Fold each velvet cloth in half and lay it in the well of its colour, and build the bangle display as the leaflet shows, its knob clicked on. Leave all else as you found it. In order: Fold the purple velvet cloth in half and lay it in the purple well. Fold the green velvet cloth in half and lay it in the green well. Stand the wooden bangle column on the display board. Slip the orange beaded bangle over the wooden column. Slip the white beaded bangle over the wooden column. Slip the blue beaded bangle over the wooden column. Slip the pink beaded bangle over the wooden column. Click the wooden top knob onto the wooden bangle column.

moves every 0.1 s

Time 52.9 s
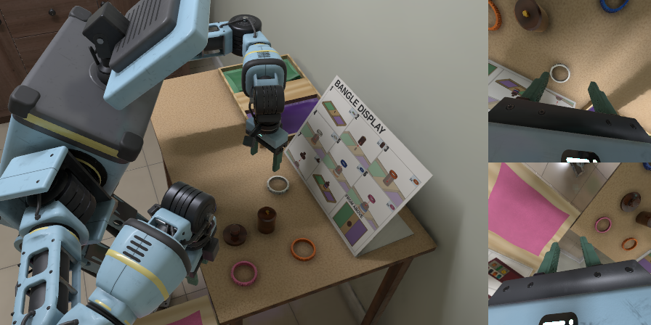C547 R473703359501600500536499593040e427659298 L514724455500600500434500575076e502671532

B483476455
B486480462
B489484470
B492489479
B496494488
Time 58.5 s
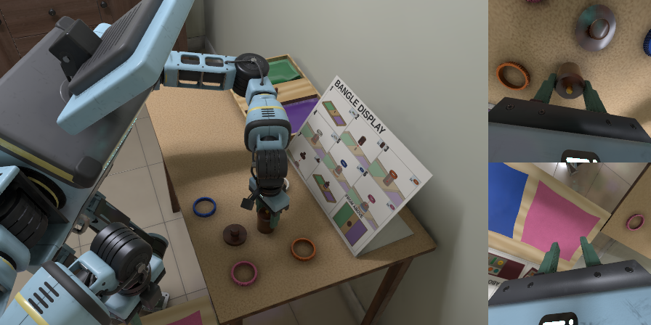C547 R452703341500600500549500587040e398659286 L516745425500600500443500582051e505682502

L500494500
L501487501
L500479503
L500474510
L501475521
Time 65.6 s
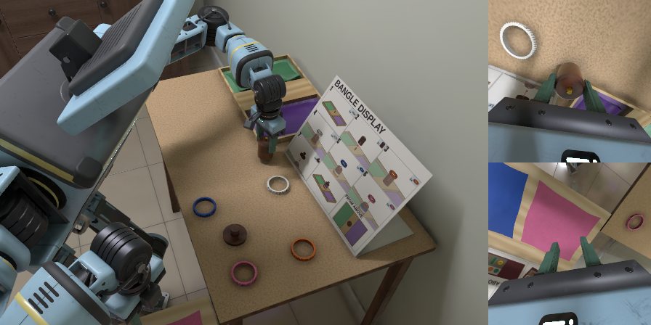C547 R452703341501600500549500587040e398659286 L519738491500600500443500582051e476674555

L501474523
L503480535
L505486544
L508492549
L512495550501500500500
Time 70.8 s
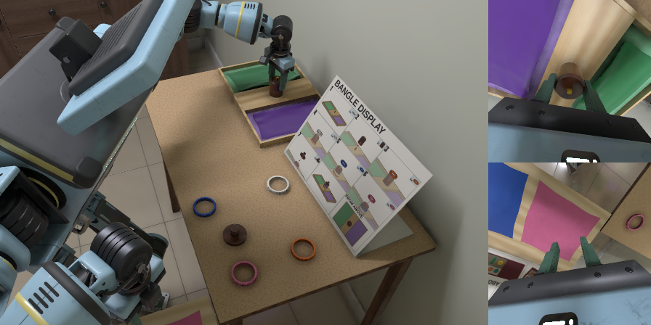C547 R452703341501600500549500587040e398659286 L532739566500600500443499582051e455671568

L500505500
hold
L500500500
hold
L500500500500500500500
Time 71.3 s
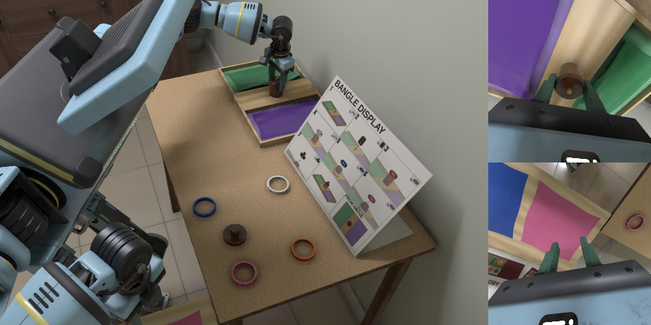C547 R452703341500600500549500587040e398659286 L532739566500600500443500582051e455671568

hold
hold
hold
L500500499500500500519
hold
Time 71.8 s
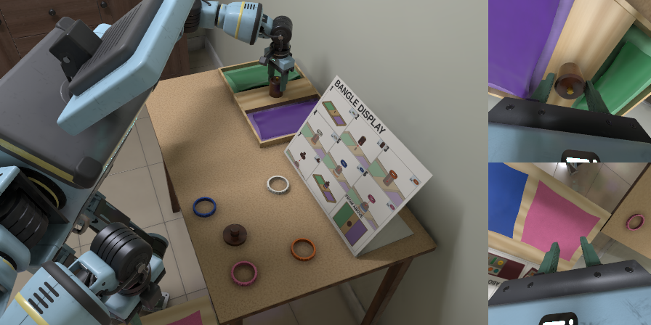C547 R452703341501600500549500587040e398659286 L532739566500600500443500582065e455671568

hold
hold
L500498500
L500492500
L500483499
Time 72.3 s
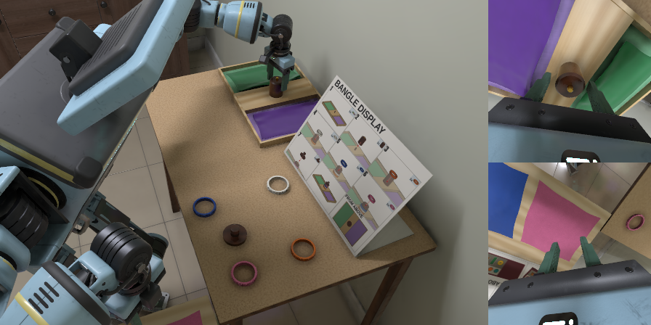C547 R452703341500600500549500587040e398659286 L532737566500600500443500582070e455671568

L500475496
L498474487
L495480474
L493489462
L492497452
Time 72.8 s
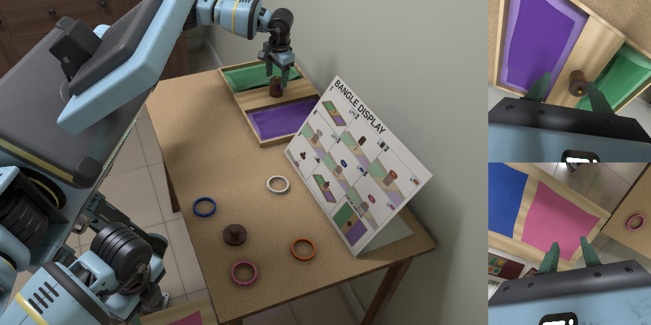C547 R452703341500600500549500587040e398659286 L529727553500600501443500582070e453669569

L490501446
L490502445499500500500
L490502445
L490503445
L491503444
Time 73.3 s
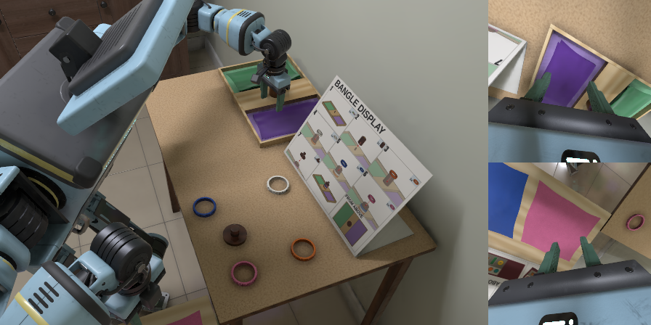C547 R452703341500600500549500587040e398659286 L523728523500600500443500582070e458670567

L492503445e523501489
L495503445499500500518e527501485
L501503445e533500480
L505506445e537502475
L510505446e539506469
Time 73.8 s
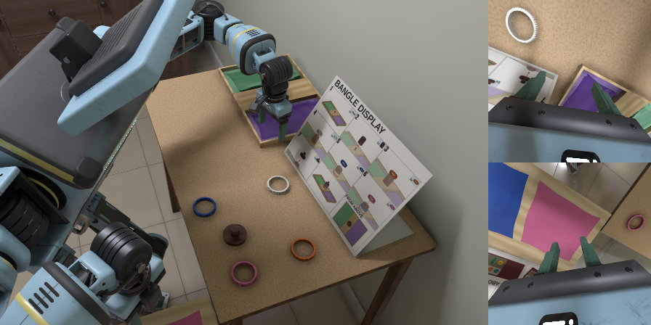C547 R452703341500600500549500587040e398659286 L523730494500600500443500582088e474671557

L512505446e538506466
L511506445
L511507445
L512506446
L512506446
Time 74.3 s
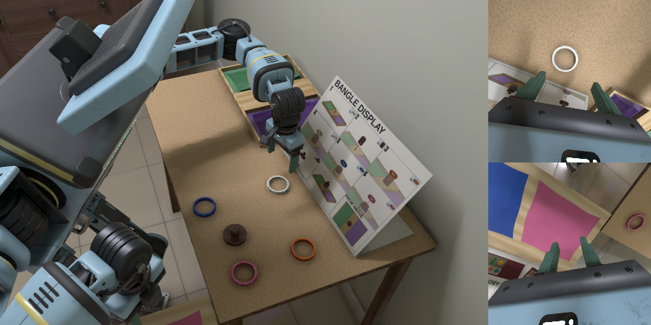C547 R452703341500600500549500587040e398659286 L529733464500600500443500582088e493675536

L511505446
L511505446e522502452
L512506446e519501450
L512506445499499500500
L511506445
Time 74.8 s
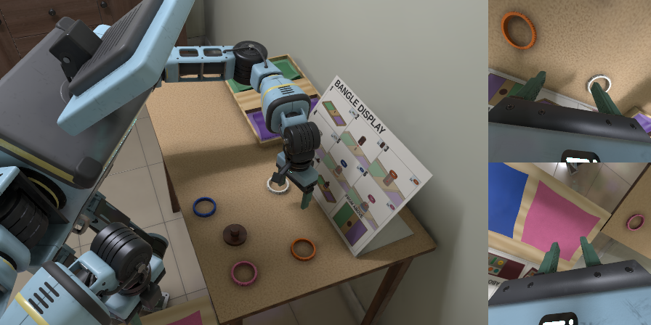C547 R452703341500600500549500587040e398659286 L535736435499600500442500582088e504677509

L511506446
L512505446
L511507449
L509511456
L507517468
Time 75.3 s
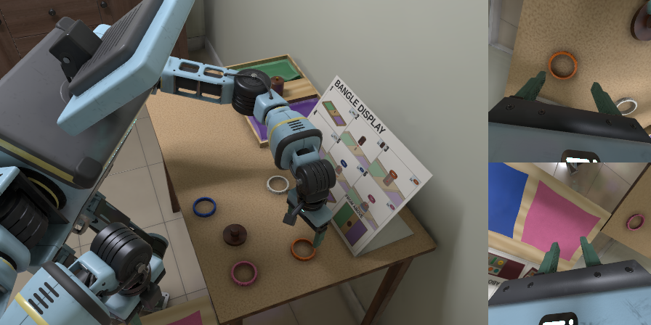C547 R452703341500600500549500587040e398659286 L540740408499600500442500582088e505680480

L505522482
L503521493
L501515498
L500509500
hold
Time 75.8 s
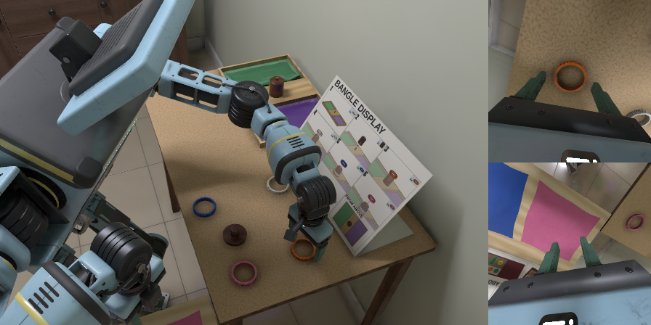C547 R452703341501600500549500587040e398659286 L540748405500600500442500582088e503684473

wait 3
L500500500
hold
hold
L500501500500500500492
L499503500
L498505500
L498506500
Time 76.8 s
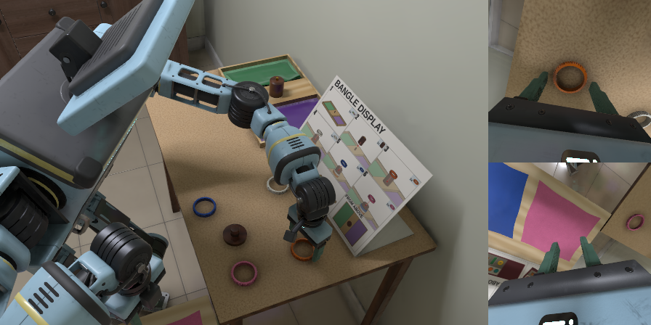C547 R452703341500600500549500587040e398659286 L540749405500600499442500582080e503685473

L499506500
L500506500
L500506500
L500506500
L500504500
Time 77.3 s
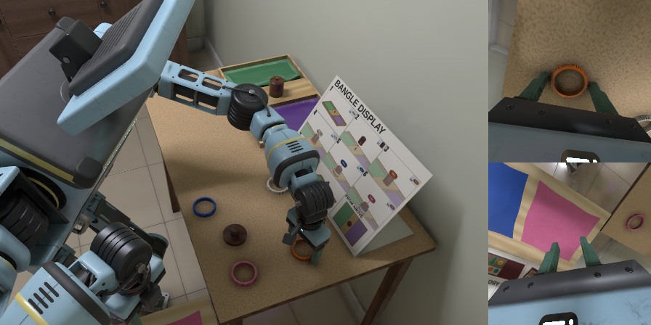C547 R452703341501600500549500587040e398659286 L540753405500600499442500582080e502686472

L501502500
hold
L500500500
L499500500501500500479
hold
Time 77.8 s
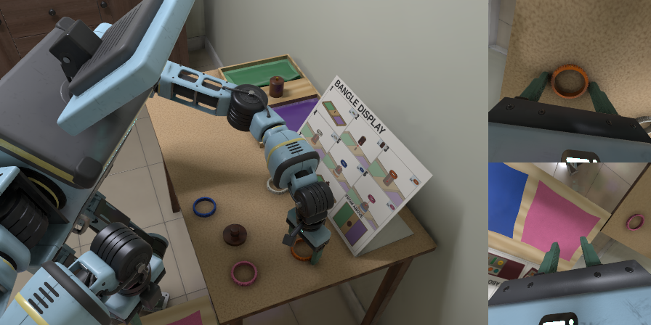C547 R452703341501600500549500587040e398659286 L540753405500600500442500582071e502687472

hold
hold
hold
L500497500
L500492500499500500490
L500484501
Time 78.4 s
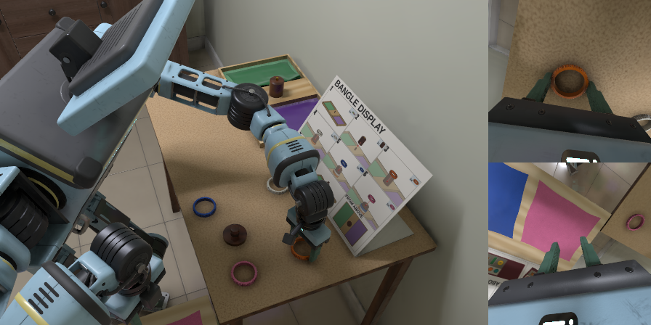C547 R452703341500600500549500587040e398659286 L540751405500600500442500582066e503686472

L500476503
L498472511
L496473521
L493480535
L491487545
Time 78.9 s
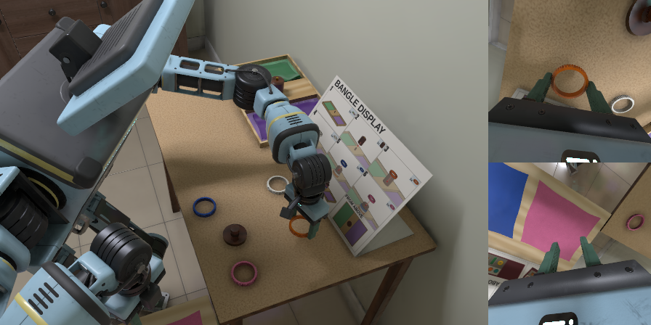C547 R452703341501600500549499587040e398659286 L538738417500600499442501582066e506679485

L489493552
L488494554
L488494555
L489494555
L489495555e484492552
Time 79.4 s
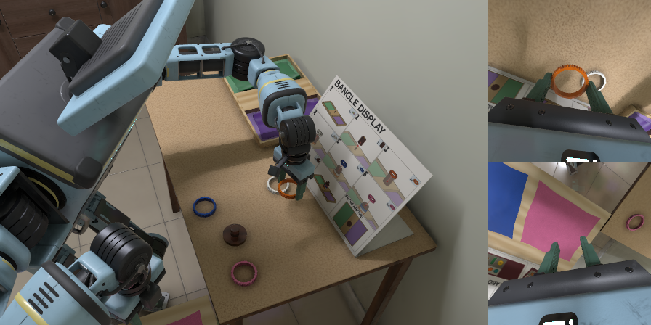C547 R452703341501600500549499587040e398659286 L532735446500600499442501582066e502678515

L488496555501501500500
L488495555
L488494555
L488494555
L489495555
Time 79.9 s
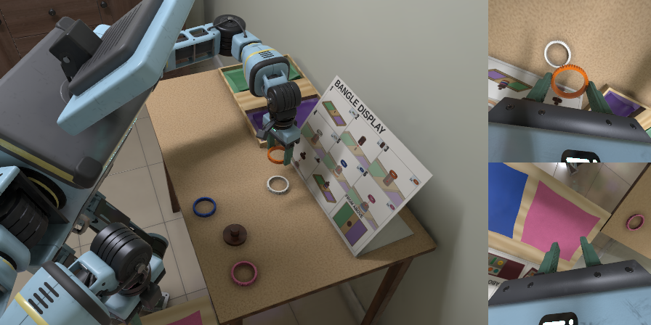C547 R452703341501600500549499587040e398659286 L526732475500600500443501582066e489674541

L489495555
L488494554
L490494554
L492495555
L496497555501500501500
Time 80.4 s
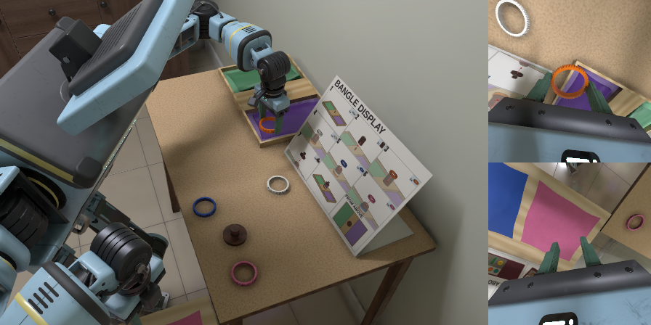C547 R452703341501600500549499587040e398659286 L521730505500600499443501582066e469672560

L501498555
L505498555
L508498555
L510499555
L511499555
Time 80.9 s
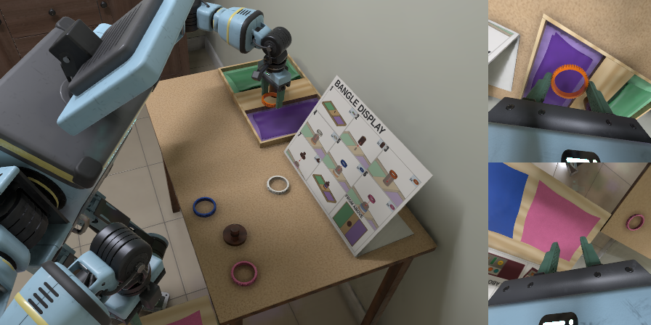C547 R452703341501600500549500587040e398659286 L525729534500600499443500582066e456670568

L510499555
L510499555
L510499552
L509499545
L507499534
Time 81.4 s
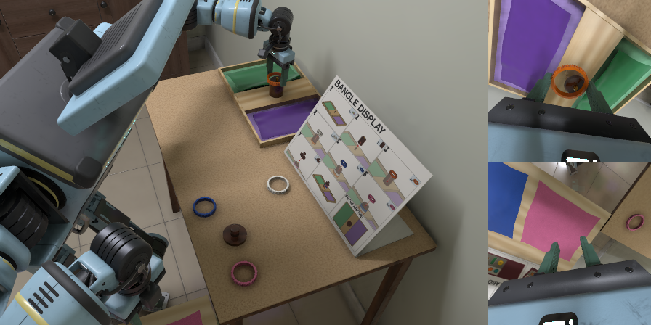C547 R452703341501600500549500587040e398659286 L531728561500600499443501582066e453670569

L504500522501500500500
L502500512
hold
hold
hold
hold
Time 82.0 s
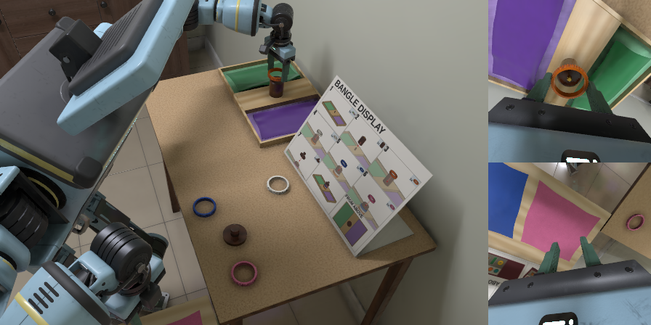C547 R452703341501600500549500587040e398659286 L532728566500600500443500582066e454670569

L501502500
L501504500
L501509500
L500512500
L500516500
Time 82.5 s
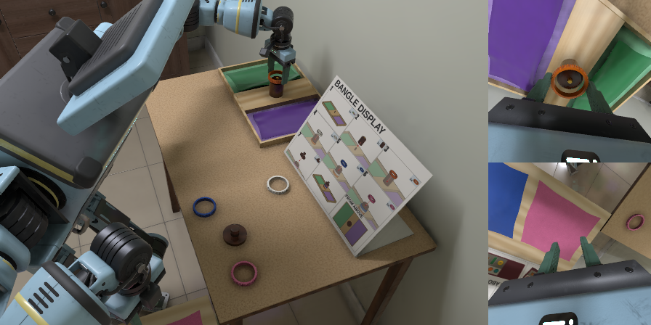C547 R452703341500600500549500587040e398659286 L532732566500600500443500582066e454671568

L500519500
L500523500
L500524500
L500523500
L500520500
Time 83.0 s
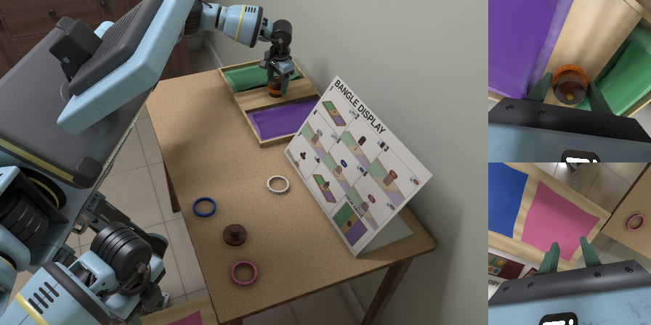C547 R452703341501600500549500587040e398659286 L532744566500600500443500582066e456673568

L500514500
L500508500
hold
hold
hold
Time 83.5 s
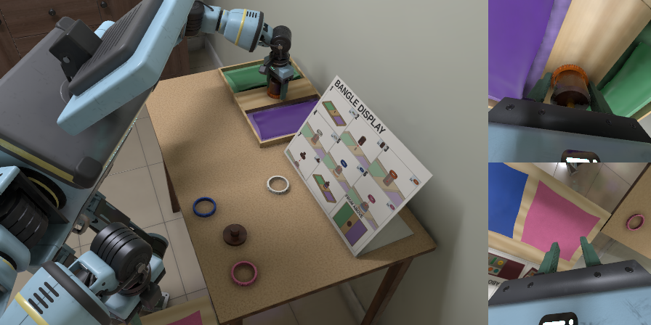C547 R452703341501600500549500587040e398659286 L532748566500600500443500582066e457673567

L500500500500500500514
L500500500500500500512
hold
hold
L500497500
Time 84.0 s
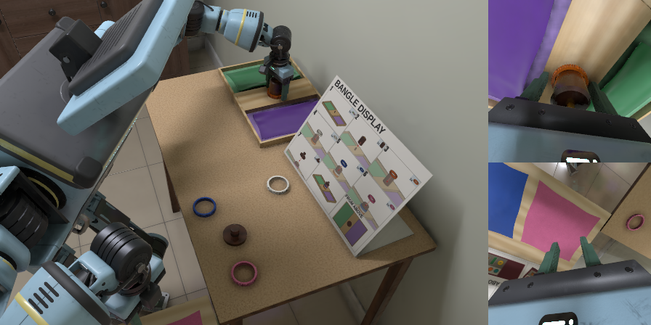C547 R452703341500600500549500587040e398659286 L532748566500600500443500582078e457673567

L500492500
L500482500
L500471500
L499464498
L499462493
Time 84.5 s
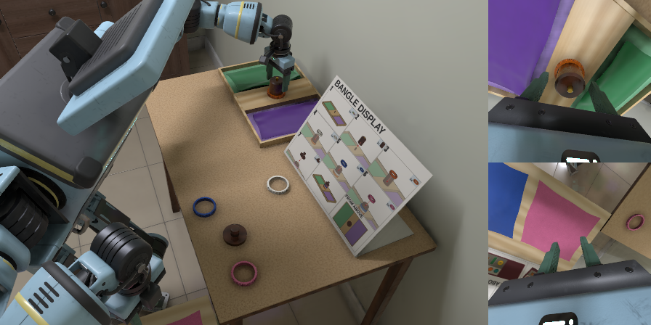C547 R452703341500600500549500587040e398659286 L532736565500600500443500582078e455671568

L498469483
L495480470
L492491458
L491498450
L490502445
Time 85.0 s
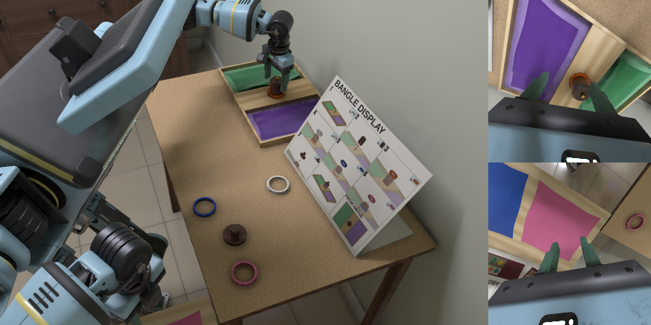C547 R452703341500600500549500587040e398659286 L528727548500600500443500582078e453670569

L490503444
L489503444
L490503444499500500500
L491503444e520503491
L492504444e525503487
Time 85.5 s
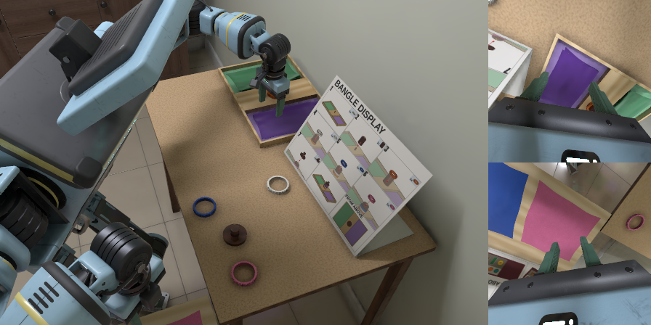C547 R452703341500600500549500587040e398659286 L522728518500600500443500582078e461672565

L496506444499500500510e529506483
L501510445e534509478
L505511445
L508512445
L509512445
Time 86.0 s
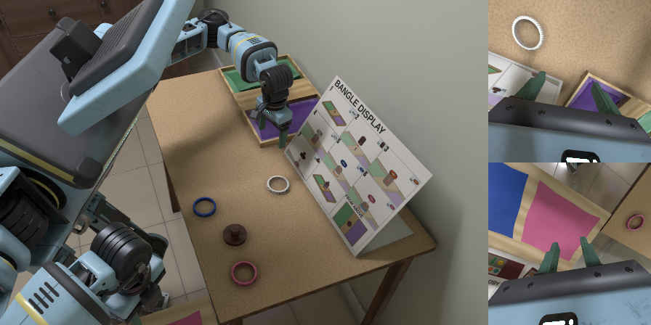C547 R452703341500600500549500587040e398659286 L523733488500600500443500582088e479677552

L509513446
L509514449
L507516454e525509464
L505519465
L504522478
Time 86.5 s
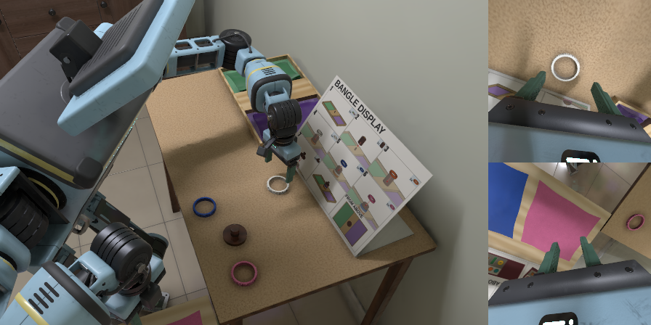C547 R452703341500600500549500587040e398659286 L526741463500600500443499582088e494683533

L502521490
L500516497
L500509500
hold
hold
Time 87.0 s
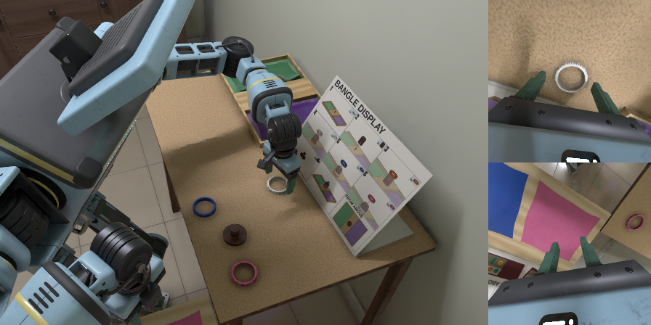C547 R452703341501600500549500587040e398659286 L527748460500600500443500582088e494686531

L500500500
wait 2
L500501501
L499503502
L499505503500500500492
L499505502
L500505501
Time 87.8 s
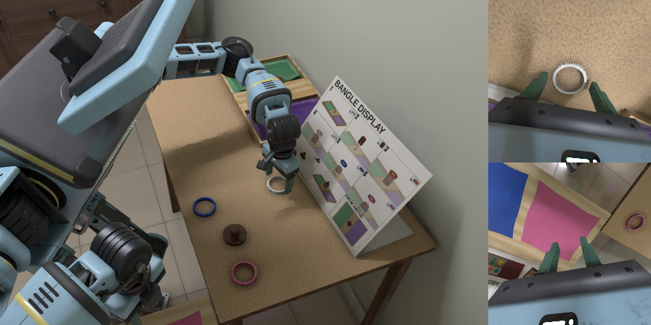C547 R452703341500600500549500587040e398659286 L527750461500600500443500582080e494687531

L500505500
L500506500
L500506500
L500506500
L500505500
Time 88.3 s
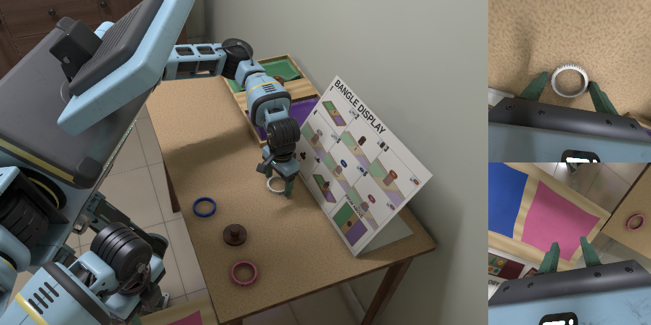C547 R452703341501600500549500587040e398659286 L527753461500600500443500582080e494688531

hold
hold
hold
L500500500500500500479
hold
hold
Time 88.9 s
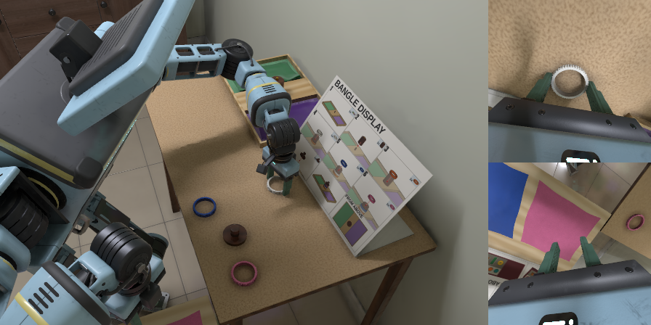C547 R452703341501600500549500587040e398659286 L527754461500600500443500582065e494689531

hold
L500499500
L500495500
L500488500500500500490
L500479501
L499473506
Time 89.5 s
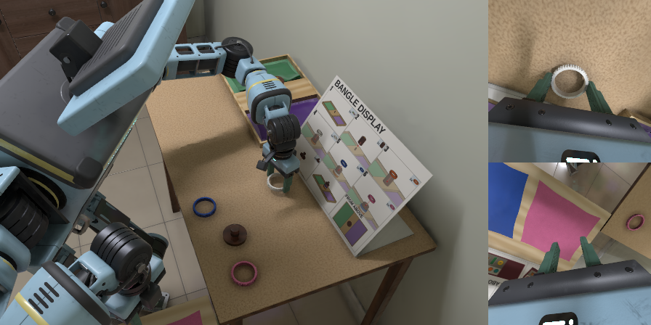C547 R452703341500600500549500587040e398659286 L527749461500600500443500582065e494687532

L498471515
L496474525
L495480536
L493485544
L492487549
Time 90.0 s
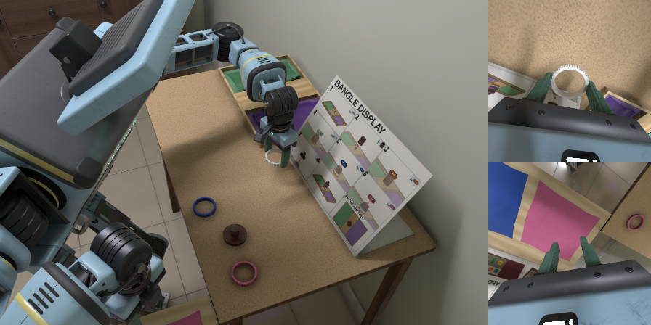C547 R452703341501600500549500587040e398659286 L525736476500600500443500582065e486680544

L491488551
L491488551e467485531
L493489550
L496490550
L499493551501500500500
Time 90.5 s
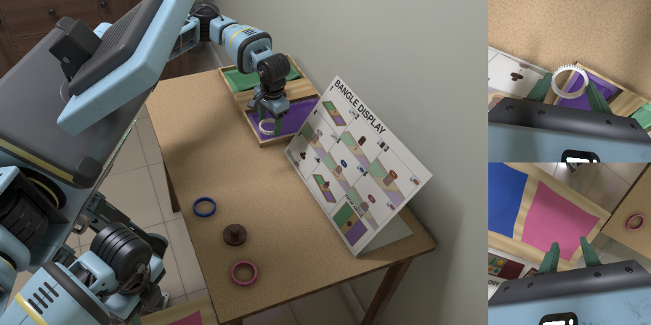C547 R452703341501600500549499587040e398659286 L521730504500600499443500582065e468674561

L503495552
L506497552
L509498552
L510499551
L510499551
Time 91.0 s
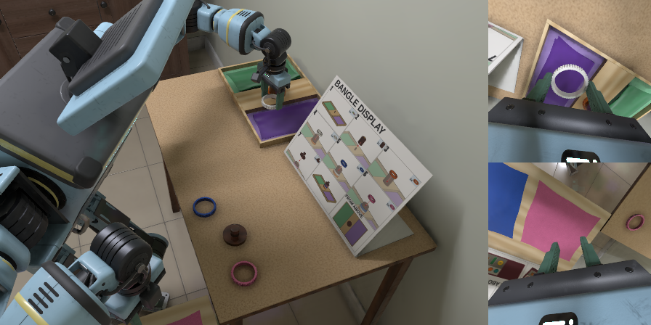C547 R452703341501600500549500587040e398659286 L525729531500600500443500582065e456671568

L509499552
L509499552
L509499550
L509499545
L507499537
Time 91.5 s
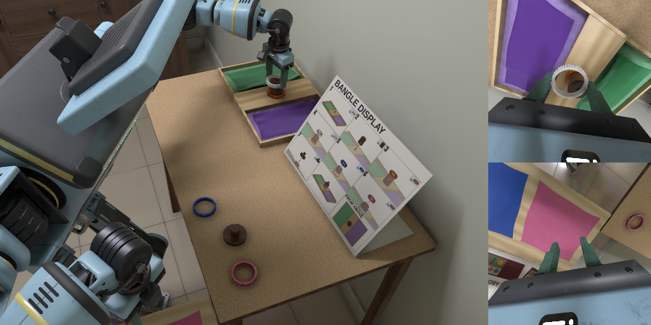C547 R452703341501600500549500587040e398659286 L530728558500600499443501582065e453670569

L505500525
L503500515
hold
hold
hold
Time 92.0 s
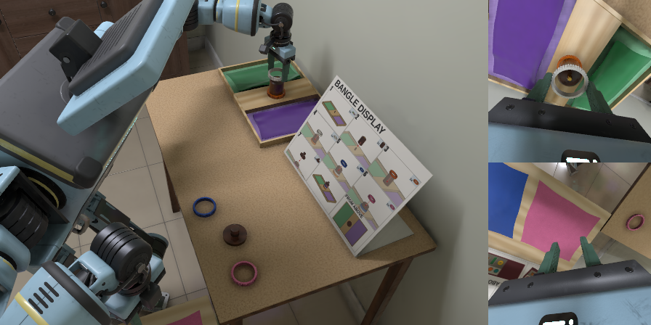C547 R452703341501600500549500587040e398659286 L532728566501600500443500582065e454670569

hold
hold
L500502500
L500505501
L501510501500500501500
L501514500
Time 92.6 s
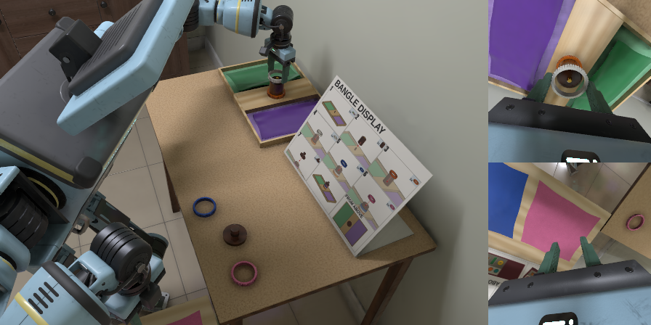C547 R452703341501600500549500587040e398659286 L532731566500600500443500582065e454671568

L500519499
L499523500
L499524500
L500523500
L500517500
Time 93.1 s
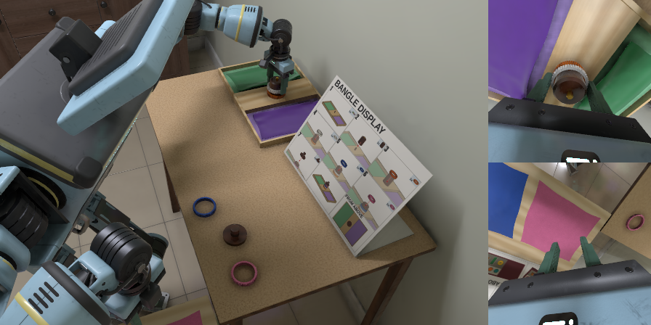C547 R452703341501600500549500587040e398659286 L532743566500600500443500582065e456673568

L500509500
L500503500
hold
hold
L500500500500500500514
L500500500500500500513
